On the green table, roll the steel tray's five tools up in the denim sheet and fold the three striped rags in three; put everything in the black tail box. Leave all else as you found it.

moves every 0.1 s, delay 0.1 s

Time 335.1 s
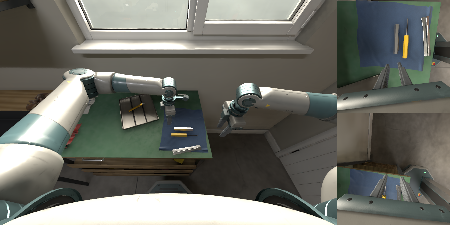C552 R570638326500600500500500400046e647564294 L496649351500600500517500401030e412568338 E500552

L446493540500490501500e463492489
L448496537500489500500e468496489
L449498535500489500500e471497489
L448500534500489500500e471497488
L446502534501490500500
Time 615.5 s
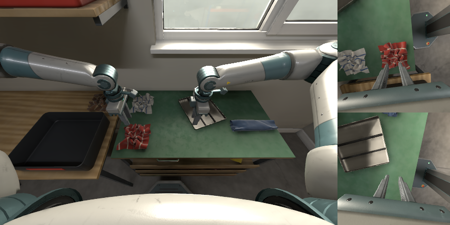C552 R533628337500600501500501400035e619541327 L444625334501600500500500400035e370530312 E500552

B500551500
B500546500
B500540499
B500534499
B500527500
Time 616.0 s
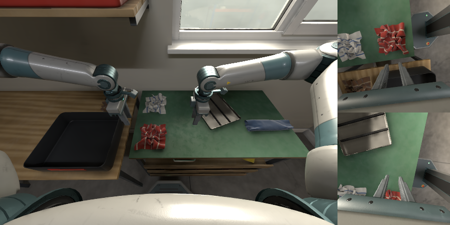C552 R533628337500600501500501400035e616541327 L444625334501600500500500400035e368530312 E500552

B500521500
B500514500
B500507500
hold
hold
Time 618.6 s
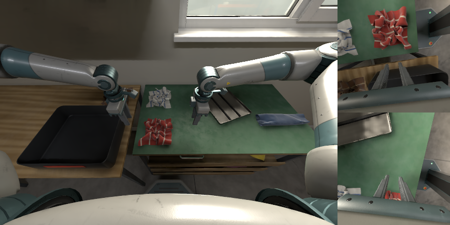C552 R533628337500600501500501400032e614542328 L444626334500600500500500400035e367530313 E500552

R455505520500499503497 L532508522
R445510526500499504494 L540515529500499498500
R442516529500499505500e452516523 L542522533500499498494
R446520529500499505500e454518520 L539527533500499498500e539518529
R455526526 L532531529501499498500
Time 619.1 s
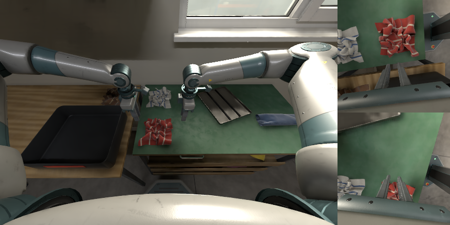C552 R516631345496600500501500400026e601545335 L456630343502600499501499400026e378533322 E500552

R465530522 L525532525
R476530517 L517531519
R484527512 L511526515
R491518507 L506517508
hold
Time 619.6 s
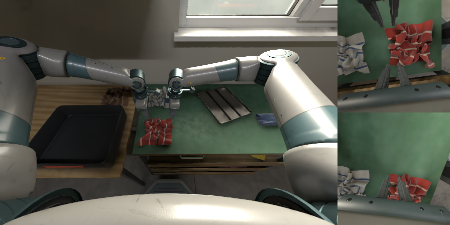C552 R501643354494600499501499400026e586554339 L466643354503600500502500400026e390542330 E500552

L502502501
hold
hold
hold
R500505499500498500500 L500505499500504500500
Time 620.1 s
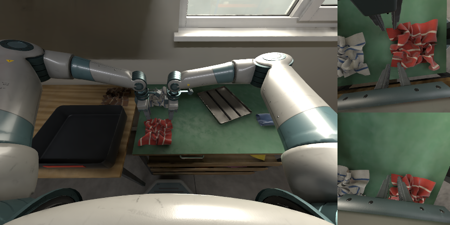C552 R500644354493600500501500400026e586554340 L467644355504600500502500400026e390542330 E500552

R500510499500495500500 L500510499500509500500
R499515499501494500500 L500515499500512500500
R499516500501493501500 L500516500500513500500
R499516500501493501500 L499517500501513500500e506510503
R499515500501493500500 L499515500501512500500
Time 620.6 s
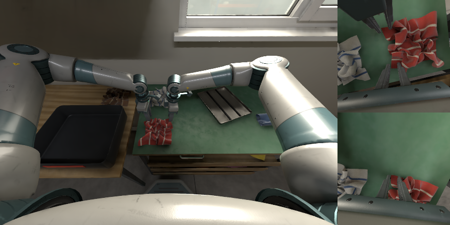C552 R500650355493600500509501400026e585558339 L467650355504600500487500401026e391546331 E500552

R500511499500495500500 L500511500501509500500
hold
hold
hold
hold
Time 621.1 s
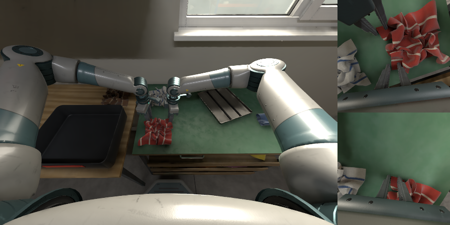C552 R500652355493600499514500401026e584559340 L466652355504600500479501402026e392546331 E500552

R500499499
R500500499 L500500498
R500501499 L500501498
R500502499501500500496 L500502498500500500496
R500503498 L500502498
R500503498500500500495 L500502498500500500496
hold
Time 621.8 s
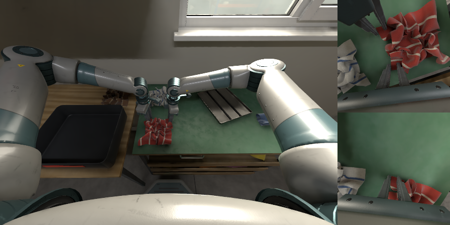C552 R500653355493600500514501401018e584560340 L466653355504600500479501402018e392547332 E500552

R500502498500500500496 L500502498500500500496
hold
R500502497500500500493 L500501499500500500493
R500502497500500500493 L500501499500500500493
L500501499500500500495
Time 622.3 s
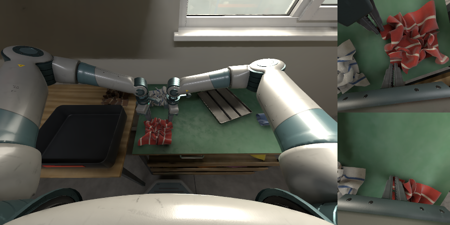C552 R500652355493600500513501401008e584560340 L466653355503600500479500402004e392547332 E500552

hold
hold
R501502497
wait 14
L500502499
hold
L500501499
hold
hold
hold
hold
hold
hold
hold
L500502499
hold
L500501499
R500502497
hold
hold
hold
hold
hold
hold
L500502499
hold
L500501499
hold
hold
hold
hold
hold
L500502499
hold
L500501499
hold
hold
hold
L500498499
L500497498500500500519
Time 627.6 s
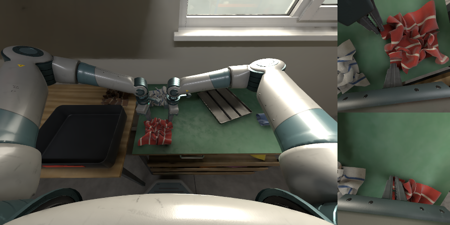C552 R500652355493600500513501401007e584559340 L466652354503600500479500402000e392547332 E500552

L499496496
L499495495500500500523
L499497495
L499500495
L500502496
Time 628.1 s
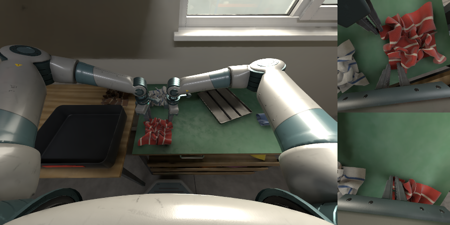C552 R500652354493600500513501401007e584559340 L466651353503600500479500402023e391546331 E500552

L500503497
hold
L500502499
hold
hold
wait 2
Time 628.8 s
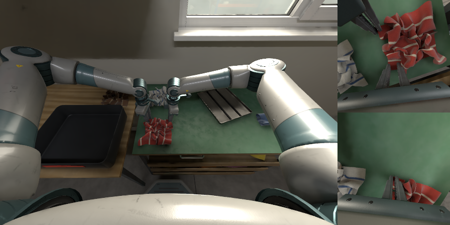C552 R500652355493600500513501401007e584559340 L466652353503600499479500402023e391547331 E500552

hold
L500502499
L500502499501500500497
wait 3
L500502500500500500496
hold
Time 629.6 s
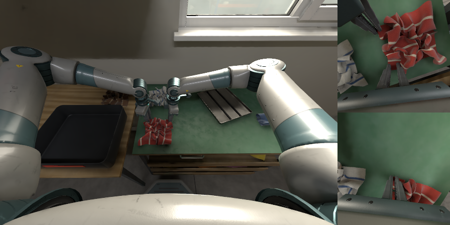C552 R500652355493600500513501401007e584560340 L466653353503600500479500402017e391547331 E500552

L500502500500500500497
hold
L500502500500500500493
L500502500500500499493
L500502499501500499495
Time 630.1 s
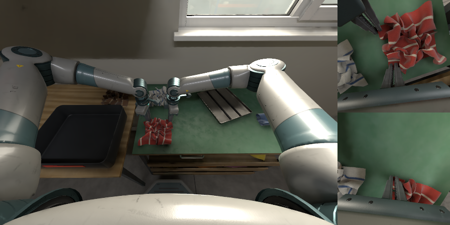C552 R500652355493600500513501401007e584560340 L466653353503600499479500402005e391547331 E500552

hold
L500502499
L500502499500500500500
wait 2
L500499499
L500498499500500500526
L500498499499500502500
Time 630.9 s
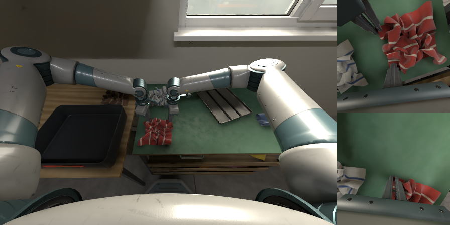C552 R500652355493600500513501401007e584559340 L466652353504600500479501402000e390547331 E500552

L501497500497500503530
L501498500497501503500
L501499500497500502500
L500501500
L500502499499500501500
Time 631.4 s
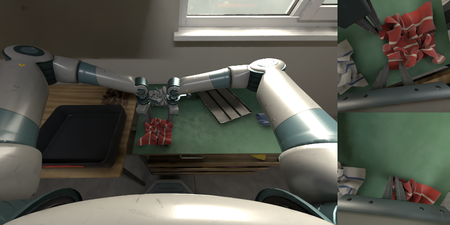C552 R500652354493600500513501401007e584559340 L466652353501600497479497402036e393547332 E500552

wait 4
L500502499
hold
hold
L500502499500500500497
L500502498
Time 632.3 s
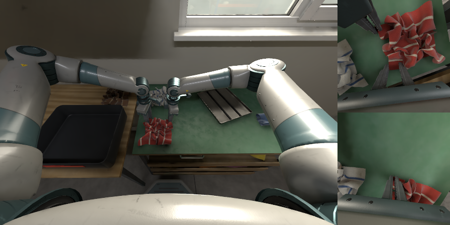C552 R500652355493600500513501401007e584560340 L466652353500600496478496402036e393547332 E500552

hold
hold
L500502497499500500497
hold
L500502497499500500497
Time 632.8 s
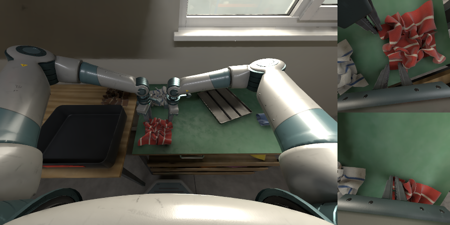C552 R500652354493600500513501401007e584559340 L466652353500600497478497402031e393547332 E500552

hold
hold
hold
L500502496499500500497
hold
hold
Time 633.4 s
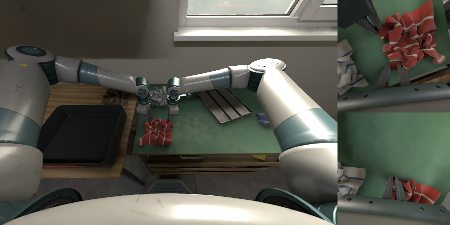C552 R500652354493600500513501401007e584559340 L466652353500600497478497402026e393547332 E500552

hold
L500502496499500500497
hold
hold
hold
L499502496499500500497
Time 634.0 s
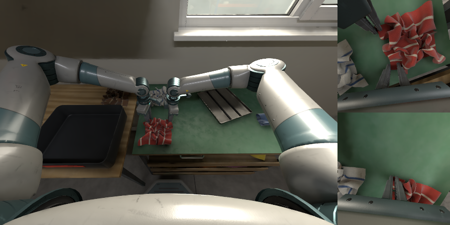C552 R500652354493600500513501401007e584559340 L466652353500600497478497402023e393547332 E500552

hold
hold
hold
L500503496499500500496
hold
L499502496
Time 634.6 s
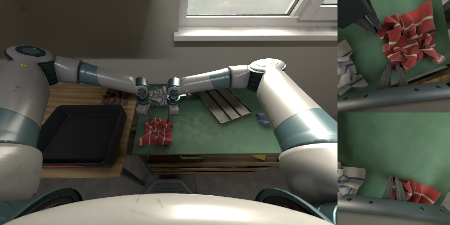C552 R500652354493600500513501401007e584559340 L466653353500600497478497402017e393547332 E500552

hold
L499502496499500501497
hold
hold
hold
L500503496499500500493
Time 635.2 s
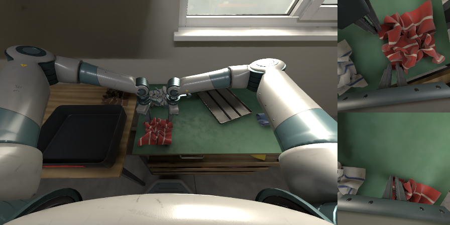C552 R500652354493600500513501401007e584559340 L466653353500600497478497402014e393547332 E500552

L500502496499500500493
L500502496499500500495
hold
hold
L500503497
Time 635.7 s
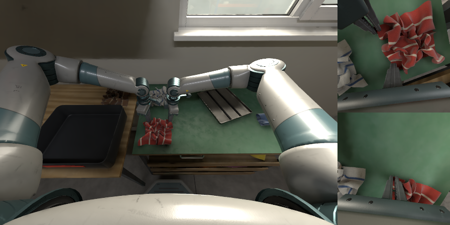C552 R500652354493600500513501401007e584559340 L466653352500600497478497402000e393547332 E500552

hold
L500502497
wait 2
L500498498500500500510
L499498497500500500518
L497498499501499498500
L495498498502499497509
L494498498503499497500
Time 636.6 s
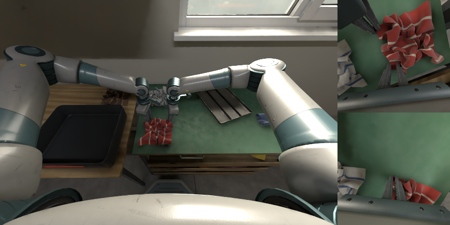C552 R500652354493600500513501401007e584559340 L465652352500600497478497402018e392547332 E500552

L494499499503500497500
L497501499502500498500
L499502500
L500502500
hold
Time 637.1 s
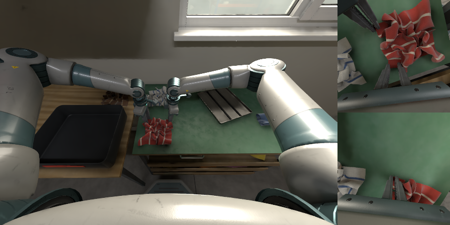C552 R500652354493600500513501401007e584559340 L464652352504600500479501402027e388547330 E500552

hold
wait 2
L500502499500500500496
hold
L500501499501500500495
L500501498
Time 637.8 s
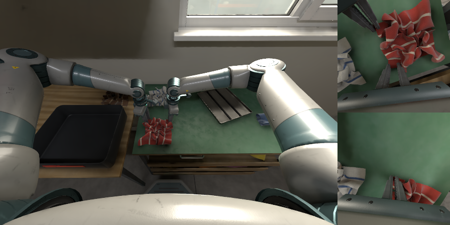C552 R500652355493600500513501401007e584560340 L463653352504600499479500402024e388548330 E500552

L499501498501500500495
hold
L500502498500500500493
L500501498500500500493
L500501499500500500495
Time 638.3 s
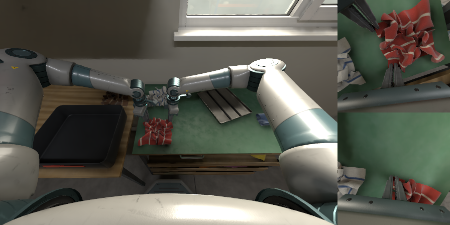C552 R500652355493600500513501401007e584560340 L463653351504600500479501402005e388548330 E500552

hold
L500502499
hold
L500501499
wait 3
R503499498499501500500 L499501501
R505496499499502499500 L498501503
R509493501499503498500 L497501506
R511491503499504497495 L496501509
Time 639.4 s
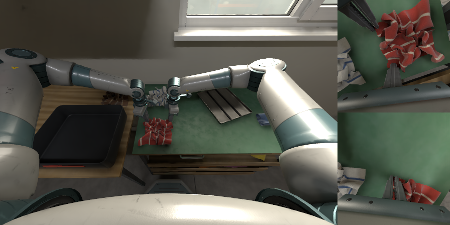C552 R500652354493600500513501401006e585559340 L463652352504600500479501402000e387548330 E500552

R513491505499504497500 L495501510500498501500
R514493506500504498500 L495501510500497501500
R515494507500503498500 L495501510501496502500
R516495507500503498500 L496501510501496502500
R516496507500503498500 L496501510501495502500
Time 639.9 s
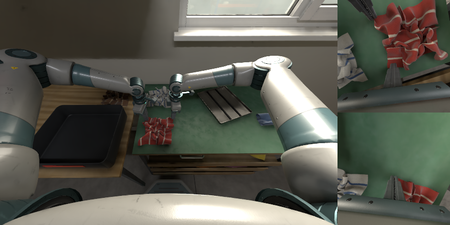C552 R505649357497600499507500400002e587557339 L462653355503600499482500402000e387548330 E500552

R517496507 L496501510500495501500
R517497507500503499500 L496501509500495501500
R517497507500503499500 L496501509500495502500
R516498506 L496501508501495502500
R515499506500502499500 L496501507501496502500
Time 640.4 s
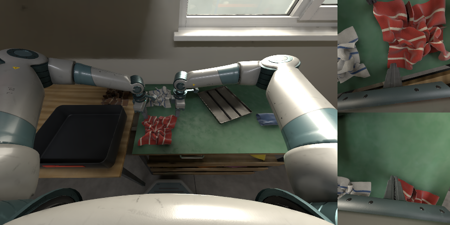C552 R513648360499600500503500400002e592555338 L460653359501600499489499401000e389548330 E500552

R512499504 L497501505501497501500
R509499503500501499500 L497501504501498501500
hold
L498501502500499501500
L499501501
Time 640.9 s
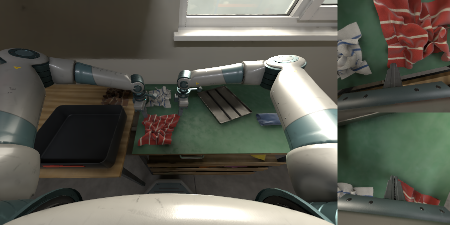C552 R517648362499600499502500400002e594555337 L459653361500600500492500400000e389548330 E500552

hold
hold
hold
R504501500
R508503501
R511504502
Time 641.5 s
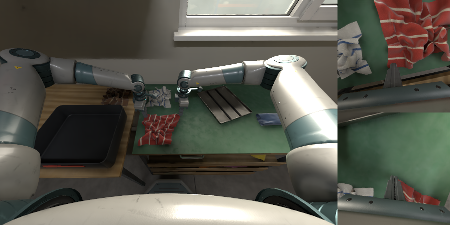C552 R518648362500600500502500400002e595555337 L459653361500600499493499400000e389548331 E500552

R512504503
R512504503
R512504503
hold
R505501500
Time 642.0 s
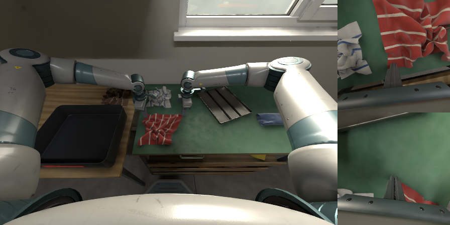C552 R522650363500600499502499400002e598556336 L459653361500600499493499400000e389548331 E500552

hold
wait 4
L500499500
L500497499501500500524
L502497498
L505497496501501500529
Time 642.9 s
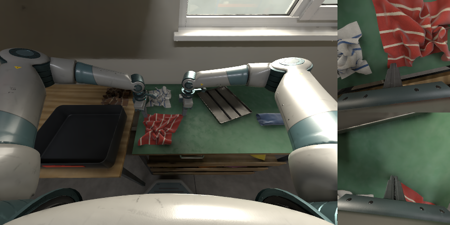C552 R523650363500600499502499400002e599556335 L459652361500600499493499400010e389548330 E500552

R500499499 L506498496
L505499497501502500500
L503501498
L501502498
hold
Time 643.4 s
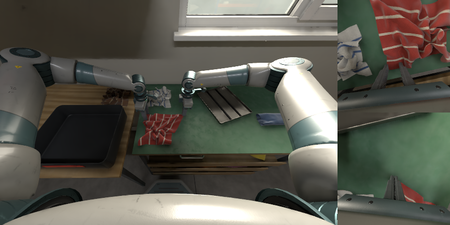C552 R523650363500600499502500400002e599556335 L461652360500600501491501400039e390548331 E500552

hold
L500500499
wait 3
L500501499
L500502499
hold
L500502499500500500497
hold
hold
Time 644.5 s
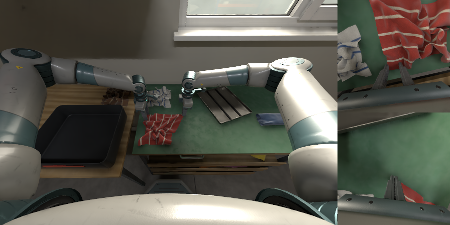C552 R523650364500600500502500400002e599556335 L461653360500600500491500400036e390548331 E500552

hold
L500502499500500500496
hold
hold
hold
L500501499501500500496
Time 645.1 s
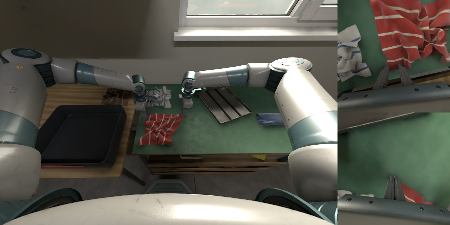C552 R523650364500600499502500400002e599556335 L461653360500600500491500400032e390548331 E500552

hold
L500502500
hold
L500502500500500500496
hold
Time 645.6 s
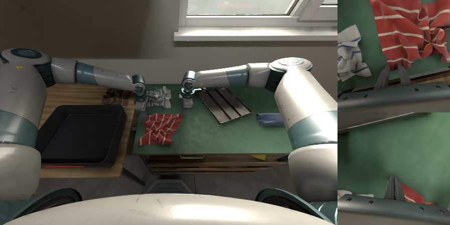C552 R523650364500600500502500400002e599556335 L461653360500600500491500400025e390548331 E500552

L500501500
hold
L500502500501500500495
hold
hold
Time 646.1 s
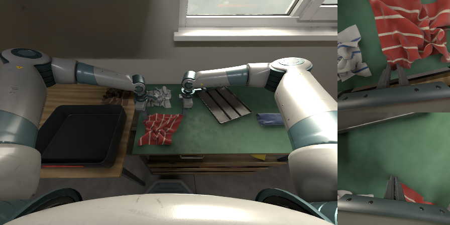C552 R523650364500600500502500400002e599556335 L461653360500600500491500400021e390548331 E500552

L500501499
L500501499500500500497
L500502499500500500497
L500502500
hold
L500501500501500500495
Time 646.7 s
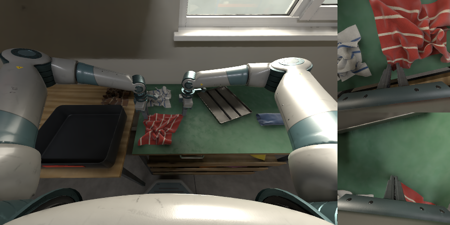C552 R523650364500600499502499400002e599556335 L461653360500600500491500400018e390548331 E500552

hold
L500502500
hold
L500502500500500500493
L500502500500500500493
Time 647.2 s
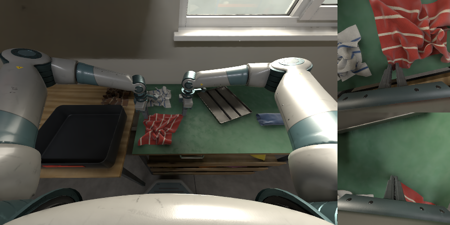C552 R523650364500600500502500400002e599556335 L461653360500600501491501400014e390548331 E500552

L500501499500500500495
hold
L500502499
hold
hold
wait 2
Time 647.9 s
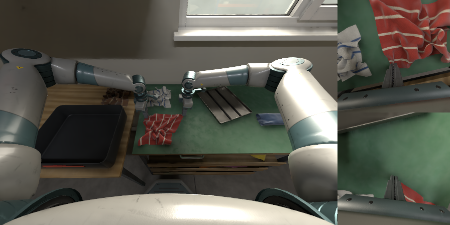C552 R523650364500600500502500400002e599556335 L461653360500600500491500400002e390548331 E500552

hold
R500490498501501500500 L500494499502499500500
R500479497503501500500 L500484499503497500500
R501464496505500500500e506475499 L500471498505495499500
R501454494507500499500 L501459497507494499500
R501447494510500499500 L500452497510495499500
R501444494513501500500 L500448497512496500500
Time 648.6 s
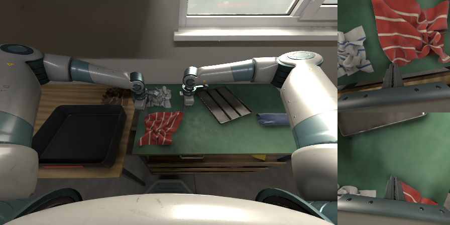C552 R523641362500600504501504400002e601549334 L461645359500600505495505400002e387544329 E500552

R501444495515500500500 L500447497514497500500e491465490
R501444495515500500500 L500445497515497500500
R501444495516500500500 L501444497516498500500
R501443495516500500500 L501443497516498500500
R500443494516500500500e503465491 L500443497516499500500
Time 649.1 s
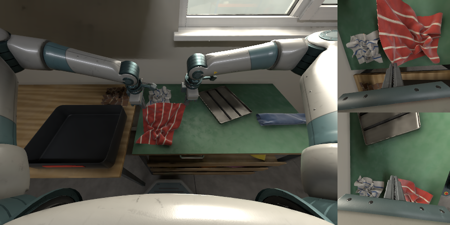C552 R523618361500597524501524403002e606535331 L461624359500597525500525403002e383530325 E500552

R500443494516500500500e502463490 L500443496516499500500
R500443494516500500500 L500443495516500500500
R501443494516500500500 L500444495516500500500
R501447495515500500500 L500448495515500500500
R501454495513501499500 L500454496513500500500e500474488
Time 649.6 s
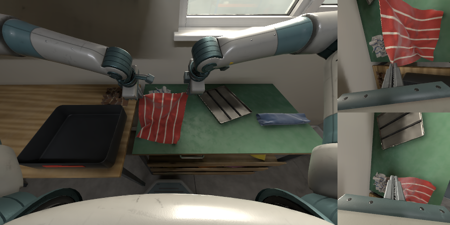C552 R523593359499588548501548412002e608518326 L461598358500588548501548412002e380515318 E500552

R500464496510501500500 L500463496511499501500
R500473497508500500500 L500472497508500501500
R500483498505500500500 L500483498505500500500
hold
R500496499 L500496499
